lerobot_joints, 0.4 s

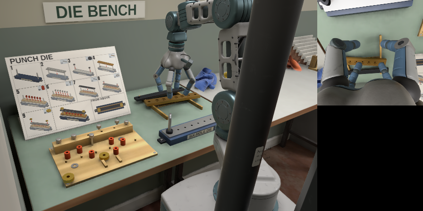R joints 24 -28 8 104 -1 69 -44, 560 -42 108, -1 0 -100, 66 75 -1, 82, tips 0 -49 158, 51 0 158, 0 52 158, -49 0 158. Torso joints 498. Base. Camera -296 411 514, 81 -37 -44, -40 -92 4
{"j1.pos": 23.8, "j2.pos": -27.6, "j3.pos": 8.3, "j4.pos": 103.6, "j5.pos": -0.7, "j6.pos": 68.8, "j7.pos": -44.2, "grip.pos": 51, "thumb_x.pos": 0.0, "thumb_y.pos": -49.3, "thumb_z.pos": 157.7, "index_x.pos": 50.5, "index_y.pos": 0.0, "index_z.pos": 157.6, "middle_x.pos": 0.0, "middle_y.pos": 51.6, "middle_z.pos": 158.0, "ring_x.pos": -49.4, "ring_y.pos": 0.0, "ring_z.pos": 157.9, "t1.pos": 497.6, "forward.pos": 0.0, "left.pos": 0.0, "turn_left.pos": 0.0}

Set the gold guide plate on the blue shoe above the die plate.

{"j1.pos": 23.5, "j2.pos": -21.2, "j3.pos": 25.7, "j4.pos": 87.0, "j5.pos": 0.4, "j6.pos": 67.0, "j7.pos": -48.7, "grip.pos": 44, "thumb_x.pos": 0.0, "thumb_y.pos": -46.3, "thumb_z.pos": 157.5, "index_x.pos": 46.9, "index_y.pos": 0.0, "index_z.pos": 157.6, "middle_x.pos": 0.0, "middle_y.pos": 46.8, "middle_z.pos": 157.8, "ring_x.pos": -47.2, "ring_y.pos": 0.0, "ring_z.pos": 157.7, "t1.pos": 497.6, "forward.pos": -0.1, "left.pos": 0.0, "turn_left.pos": 0.0}
